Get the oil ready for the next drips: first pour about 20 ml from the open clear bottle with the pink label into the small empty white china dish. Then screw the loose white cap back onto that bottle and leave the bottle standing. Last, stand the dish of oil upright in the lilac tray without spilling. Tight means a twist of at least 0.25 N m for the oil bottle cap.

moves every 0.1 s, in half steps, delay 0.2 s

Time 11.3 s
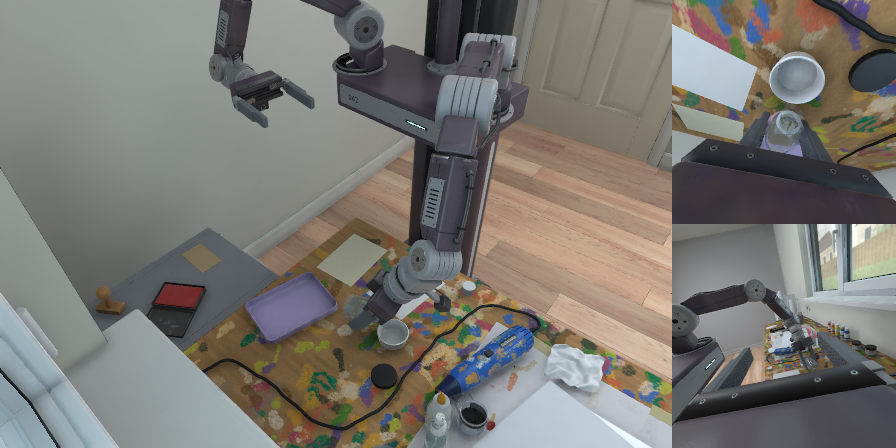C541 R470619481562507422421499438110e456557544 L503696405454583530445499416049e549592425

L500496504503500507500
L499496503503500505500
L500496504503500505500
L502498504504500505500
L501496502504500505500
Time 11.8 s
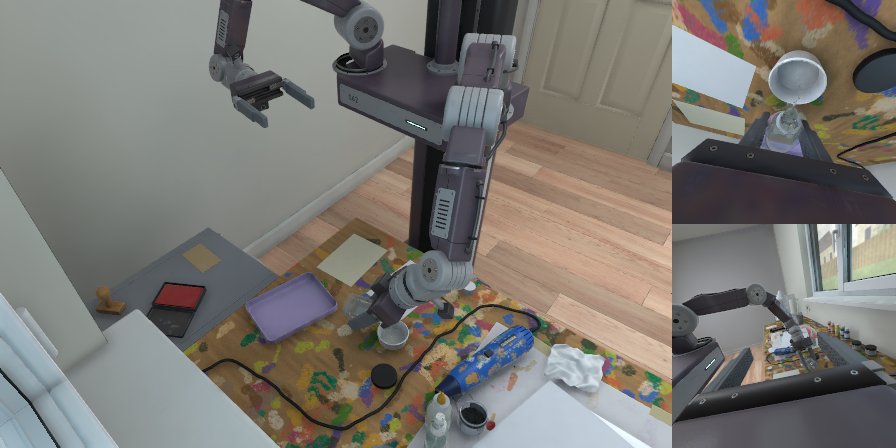C541 R470619481562507422421499438110e456557544 L502696406448579533446499416049e551595424

L499496503503500507500
L499496503503500507500
L501496502503500505500
L501496502503500505500
hold
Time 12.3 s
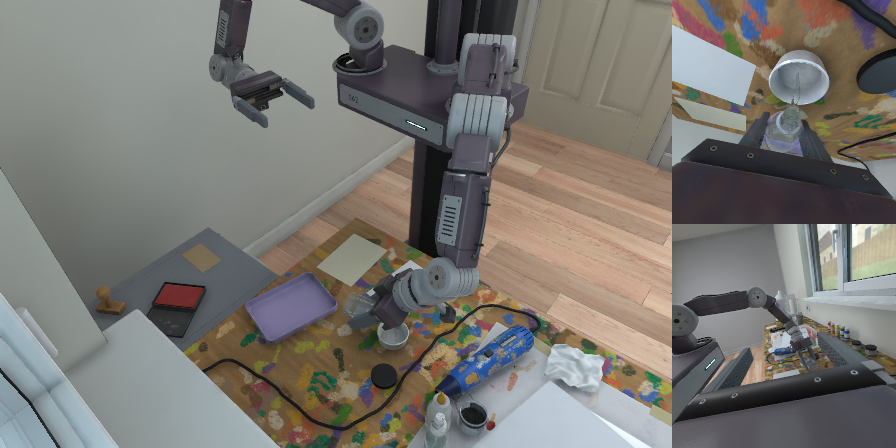C541 R470619481562507422421499438110e456557544 L502696406444575535446499416049e553598423

hold
hold
hold
hold
hold
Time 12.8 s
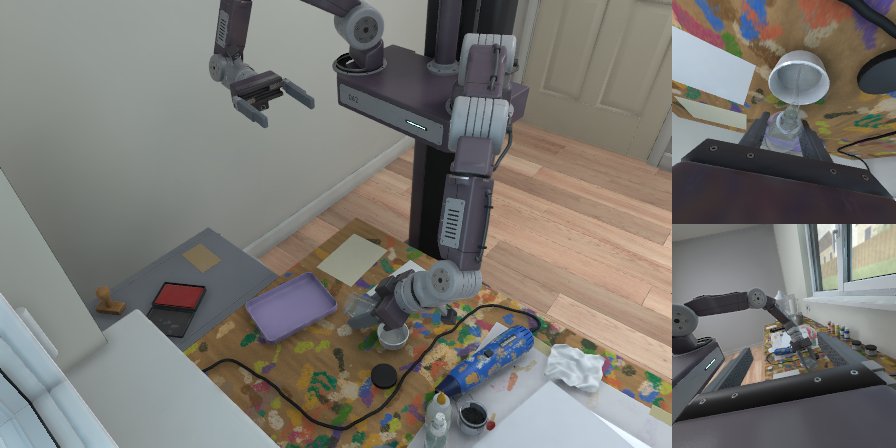C541 R470619481562507422421499438110e456557544 L502696406443574536446499416049e554598423

hold
hold
hold
hold
hold
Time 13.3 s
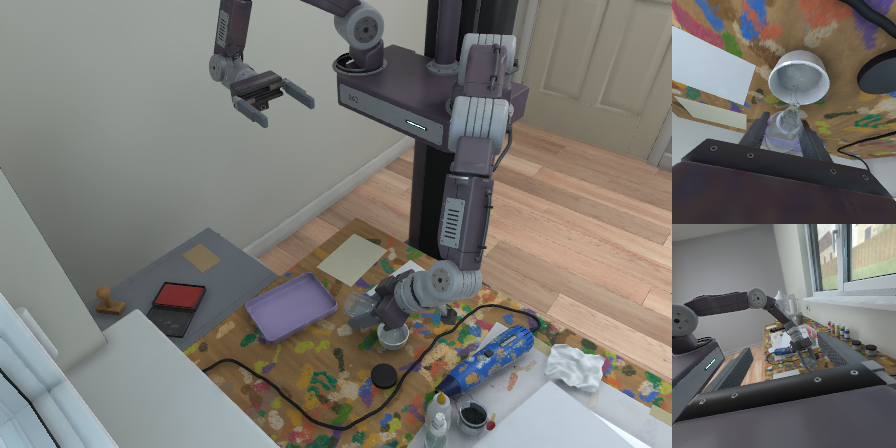C541 R470619481562507422421499438110e456557544 L502696406443574536446499416049e554598423

hold
hold
hold
hold
hold
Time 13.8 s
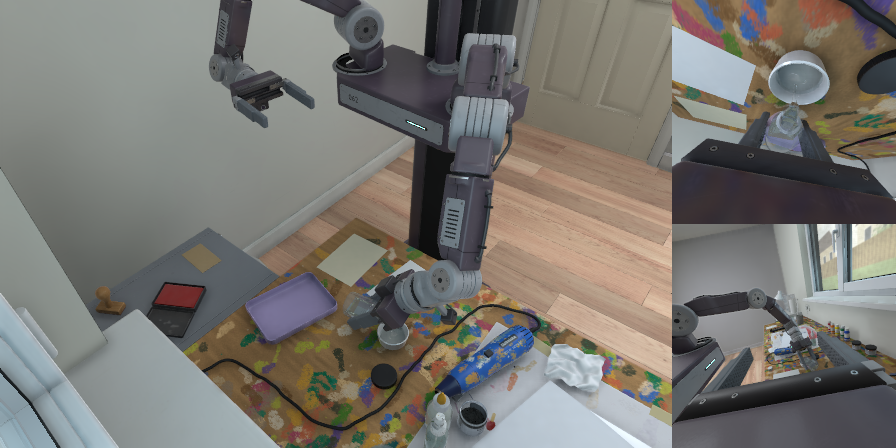C541 R470619481562507422421499438110e456557544 L502696406443574536446499416049e554598423

L501498502499500498500
L502498499495500489500
L505498497488500479500
L505500497482502471500
L507500501478502468500
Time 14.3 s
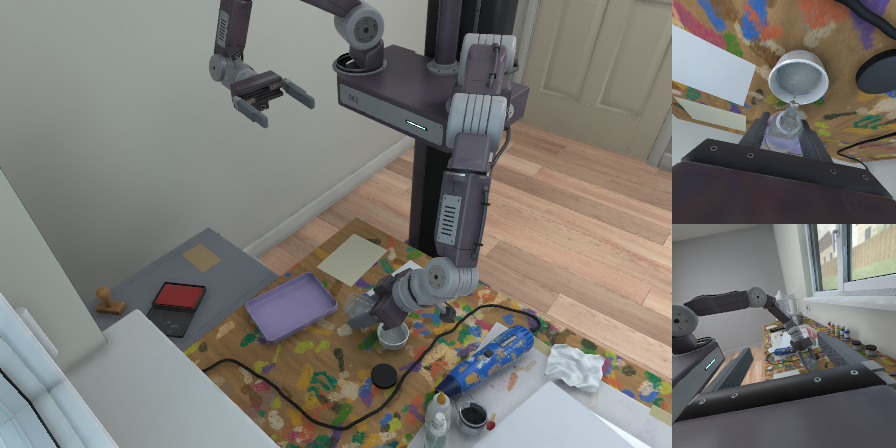C541 R470619481562507422421499438110e456557544 L502696406449579533446500416049e551595424

L507496501475502465500
L508492503473504462500
L506488508471506458500
L504486514466506456500
L503486516465506454500
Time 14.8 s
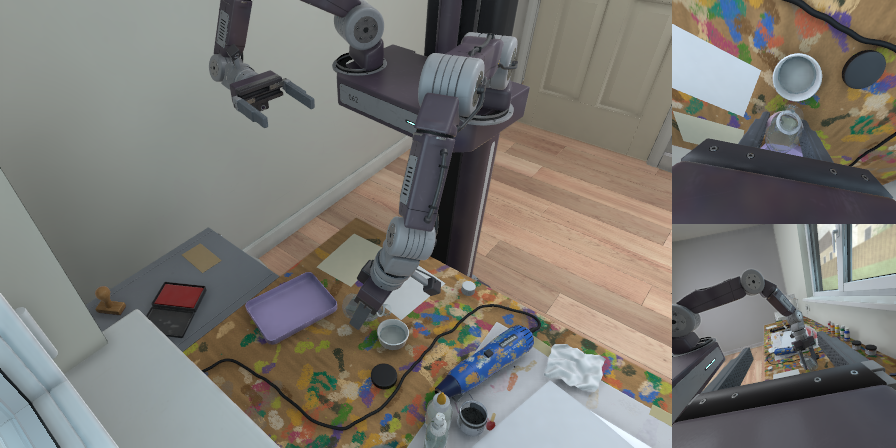C541 R470619481562507422421499438110e456557544 L504695406479597514443499418049e540581432

L501488517465508454500
L501490517465508454500
L503492516463508453500
L503492516463506453500
L501490517463506453500
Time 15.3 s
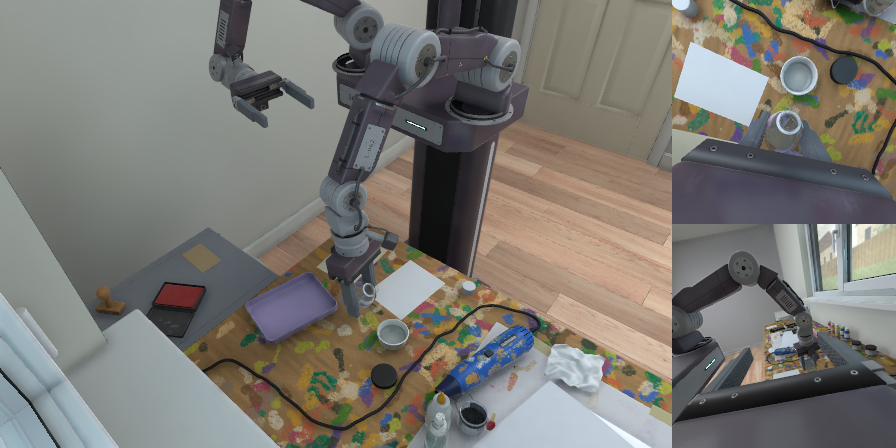C541 R470619481562507422421499438110e456557544 L504693410518597483437498422049e522577448

L501492517463508453500
L501498517466508456500
L501512513475504470500
L503526507485502483500
L504528503494502492500
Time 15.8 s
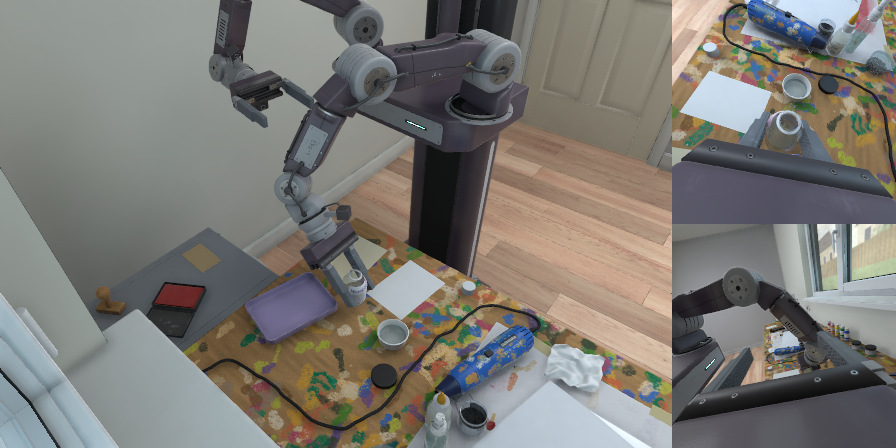C541 R470619481562507422421499438110e456557544 L504692414550574455433500426049e509594463

L504524503
hold
hold
L500498500
hold
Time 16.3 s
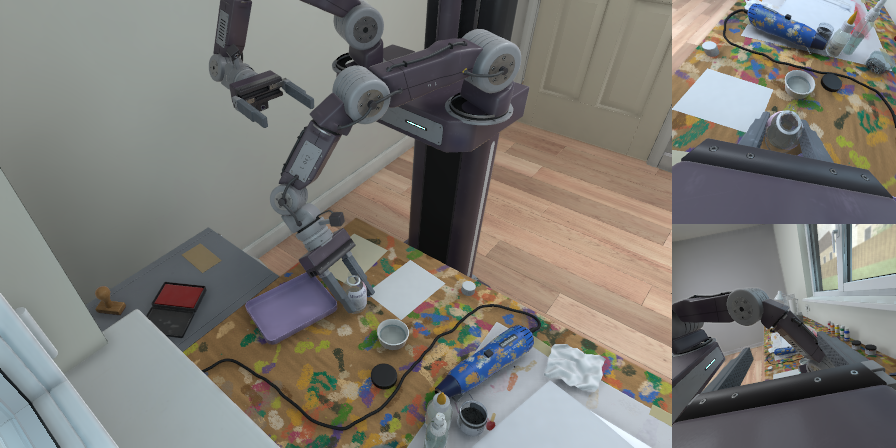C541 R470619481562507422421499438110e456557544 L504697415552571452432501427049e508602464

hold
hold
hold
L504498500
hold
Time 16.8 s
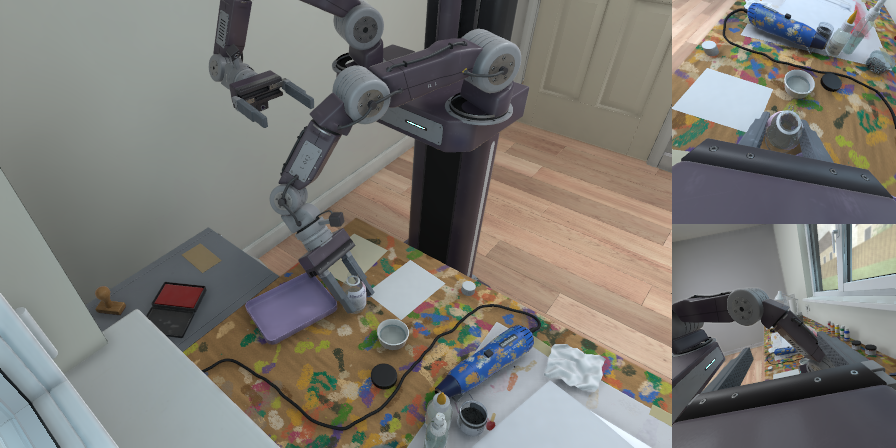C541 R470619481562507422421499438110e456557544 L504697415552571453432501427049e508602464

hold
hold
R503498501500500500465 L502498499500500500526
hold
hold
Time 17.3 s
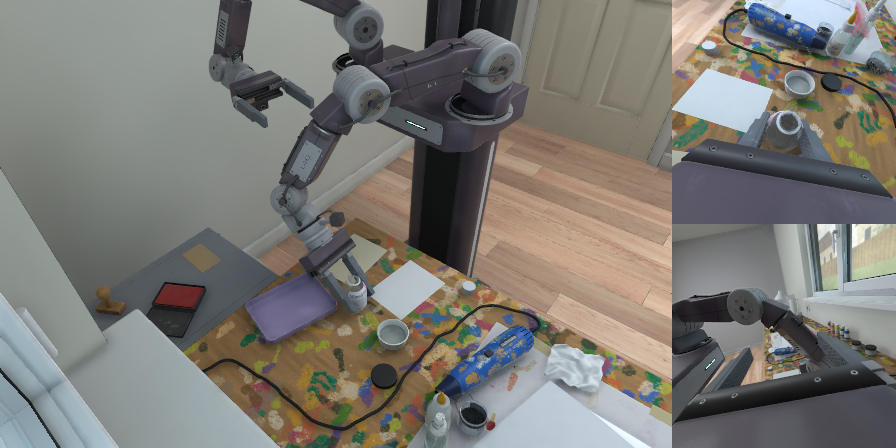C541 R470619481562507422421500438110e456557544 L504697415552571453432501427049e508602464

hold
hold
hold
R505504496 L501486502
R508514489501500502500 L498464505498500501500
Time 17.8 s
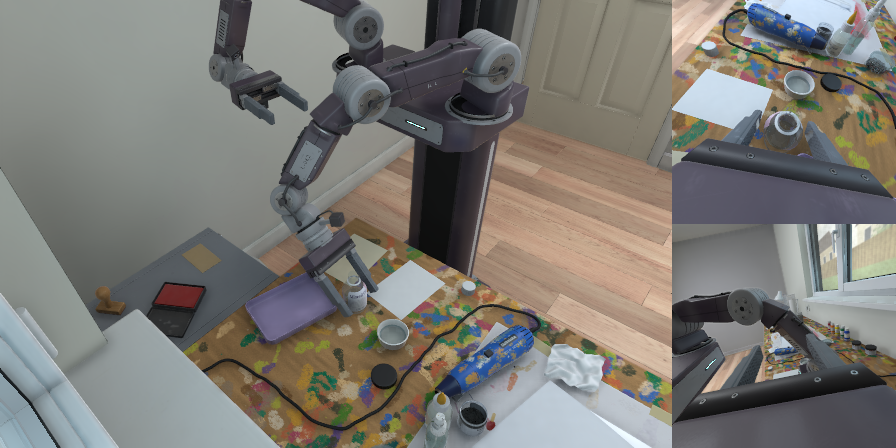C541 R470618481562507422421500438075e456557544 L504697415552571453432501427075e508602464

R512524479504502503500 L498432510499496503500
R516534468506502504500 L501402515500488509500
R522544458507502506500 L525404519500466518500
R526552452507502506500 L560432520500440529500
R529558444510504506500 L582462519497422537500
